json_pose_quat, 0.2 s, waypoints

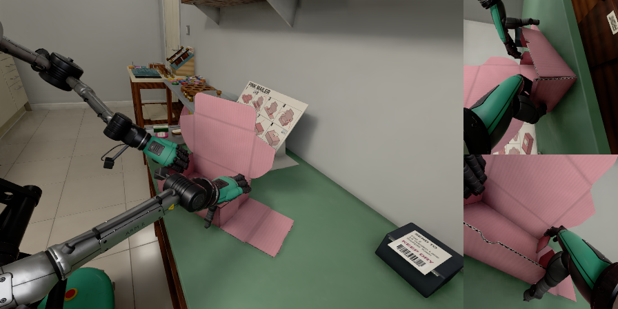R 590 -149 45, 28 14 -95, 83 46 31, 96, tips 15 -24 116, 21 118 116, 4 128 112, -12 120 113, -27 114 95. L 516 69 50, 57 35 -75, -54 84 -1, 10, tips 15 -38 121, 20 -63 124, 4 -63 124, -13 -62 122, -28 -64 109. Base. Camera 375 -543 457, 43 76 -49, 89 -44 9
{"right": {"position": [0.590, -0.149, 0.045], "rotation": [0.083, 0.504, 0.849, 0.134], "gripper": 0.096, "thumb": [0.015, -0.024, 0.116], "index": [0.021, 0.118, 0.116], "middle": [0.004, 0.128, 0.112], "ring": [-0.012, 0.120, 0.113], "little": [-0.027, 0.114, 0.095]}, "left": {"position": [0.516, 0.069, 0.050], "rotation": [0.344, -0.266, 0.895, 0.095], "gripper": 0.010, "thumb": [0.015, -0.038, 0.121], "index": [0.020, -0.063, 0.124], "middle": [0.004, -0.063, 0.124], "ring": [-0.013, -0.062, 0.122], "little": [-0.028, -0.064, 0.109]}, "base": [0.000, 0.000, 0.000]}

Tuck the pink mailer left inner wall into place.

{"right": {"position": [0.589, -0.149, 0.039], "rotation": [0.072, 0.505, 0.851, 0.123], "thumb": [0.015, -0.026, 0.114], "index": [0.021, 0.119, 0.115], "middle": [0.005, 0.112, 0.120], "ring": [-0.012, 0.121, 0.113], "little": [-0.028, 0.117, 0.092]}, "left": {"position": [0.516, 0.073, 0.045], "rotation": [0.342, -0.266, 0.896, 0.098], "gripper": 0.028, "thumb": [0.015, -0.025, 0.124], "index": [0.021, -0.070, 0.125], "middle": [0.004, -0.070, 0.125], "ring": [-0.013, -0.068, 0.121], "little": [-0.028, -0.071, 0.109]}, "base": [0.000, 0.000, 0.001]}
